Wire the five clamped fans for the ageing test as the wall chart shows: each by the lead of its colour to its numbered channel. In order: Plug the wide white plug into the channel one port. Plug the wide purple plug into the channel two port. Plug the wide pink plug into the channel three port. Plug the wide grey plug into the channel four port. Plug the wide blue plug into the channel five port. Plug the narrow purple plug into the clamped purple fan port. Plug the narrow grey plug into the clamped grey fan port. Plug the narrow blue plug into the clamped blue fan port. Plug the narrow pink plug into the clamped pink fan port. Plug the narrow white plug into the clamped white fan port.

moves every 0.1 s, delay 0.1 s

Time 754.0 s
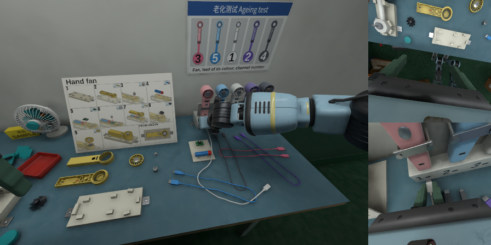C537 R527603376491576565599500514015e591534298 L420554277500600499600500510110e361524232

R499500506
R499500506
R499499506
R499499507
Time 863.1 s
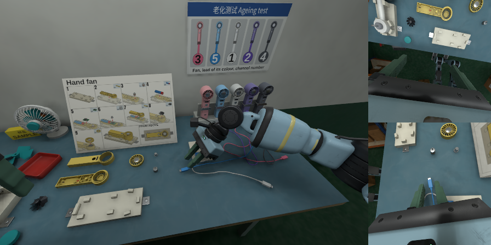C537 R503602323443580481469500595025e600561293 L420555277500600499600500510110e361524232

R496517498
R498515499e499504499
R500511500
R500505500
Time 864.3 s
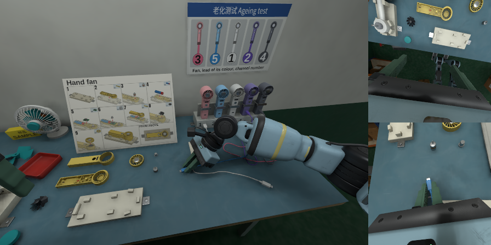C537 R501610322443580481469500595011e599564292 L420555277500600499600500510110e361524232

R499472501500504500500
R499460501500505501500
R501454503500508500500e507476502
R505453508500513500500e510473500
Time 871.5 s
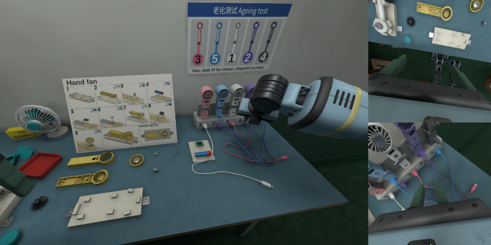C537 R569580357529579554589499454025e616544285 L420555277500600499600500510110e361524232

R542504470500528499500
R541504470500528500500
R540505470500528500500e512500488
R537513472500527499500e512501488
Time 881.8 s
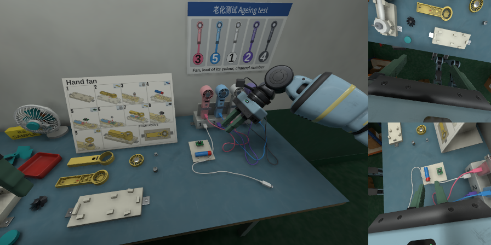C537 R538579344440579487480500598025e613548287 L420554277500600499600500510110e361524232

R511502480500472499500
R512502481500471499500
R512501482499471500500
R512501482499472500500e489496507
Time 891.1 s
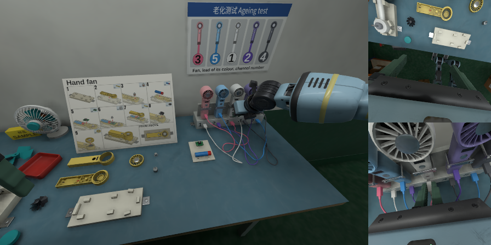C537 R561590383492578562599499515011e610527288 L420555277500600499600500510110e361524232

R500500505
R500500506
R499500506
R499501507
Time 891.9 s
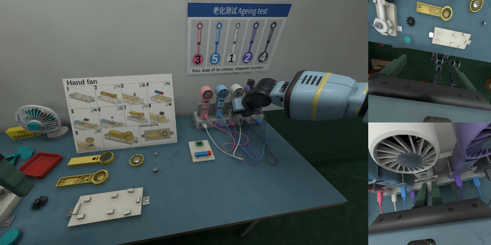C537 R561590386492579561599499515011e606528290 L420555277500600499600500510110e361524232

hold
hold
hold
hold
hold
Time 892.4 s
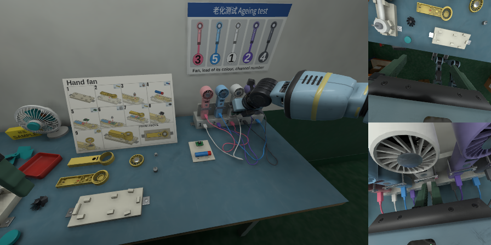C537 R561590386492579561599499515011e607528290 L420555277500600499600500510110e361524232

R500500500
hold
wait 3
R500500500500500500529
hold
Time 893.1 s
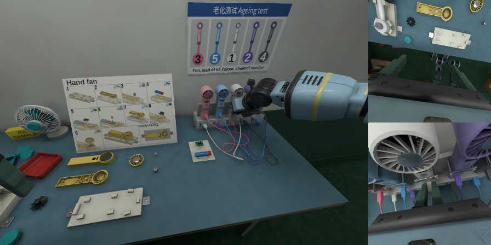C537 R561590386492579561599499515011e607528290 L420555277500600499600500510110e361524232

hold
hold
hold
hold
R501496497
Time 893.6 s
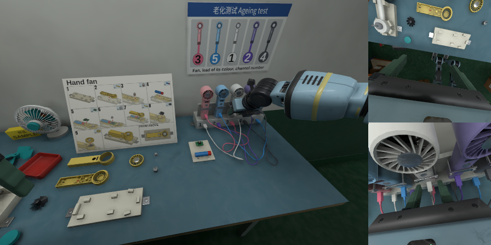C537 R561590386492579561599499515040e607528290 L420555277500600499600500510110e361524232

R502489491
R505480483501500500500
R510472476
R517470471
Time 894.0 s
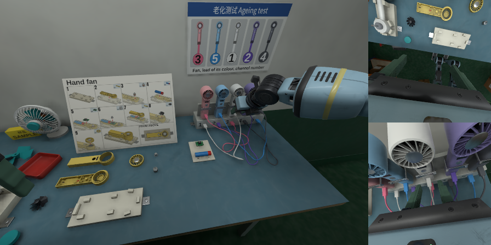C537 R562584381492578562599499515040e611526287 L420555277500600499600500510110e361524232

R525472469e530487470
R532476468e532494467
R535478468e534507465
R538480469
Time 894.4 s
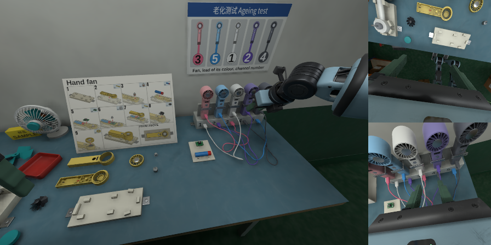C537 R574572368492578562599499514040e623521274 L420555277500600499600500510110e361524232

R538481470
R535482472e524515467
R531484475e519516472
R526488480499500499500e514515478
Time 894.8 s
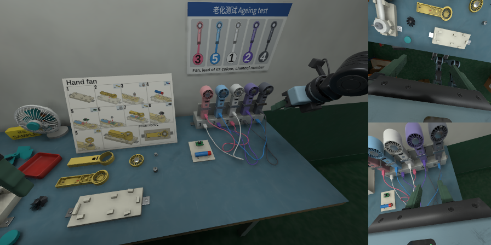C537 R589564355492578562599499514040e636527259 L420555277500600499600500510110e361524232

R520491485
R513494490
hold
hold
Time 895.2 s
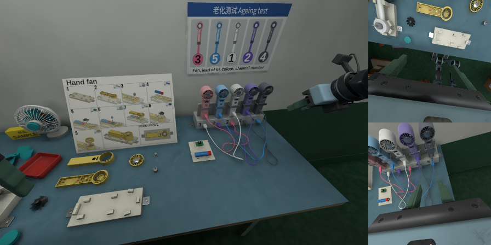C537 R596560349492579561599498515040e640532251 L420555277500600499600500510110e361524232

R500501500
hold
hold
hold
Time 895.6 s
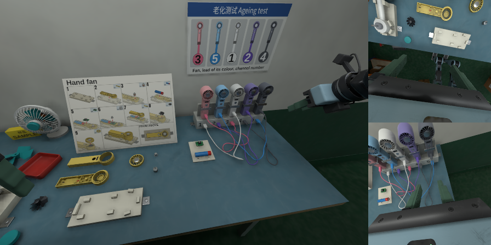C537 R596560349492579561599498515040e641532251 L420555277500600499600500510110e361524232

hold
hold
hold
hold
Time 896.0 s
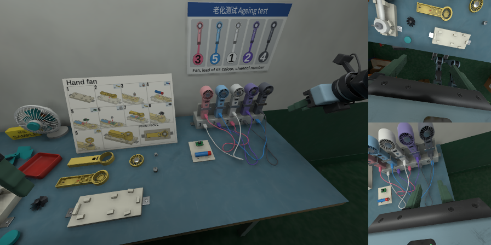C537 R596560349492579561599498515040e641532251 L420555277500600499600500510110e361524232

hold
hold
hold
hold
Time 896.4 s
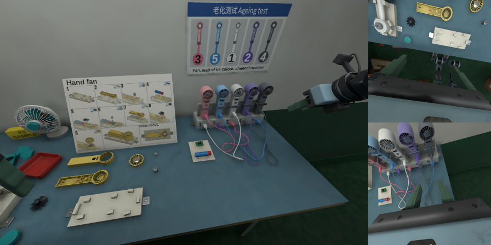C537 R596560349492579561599498515040e641532251 L420555277500600499600500510110e361524232

done
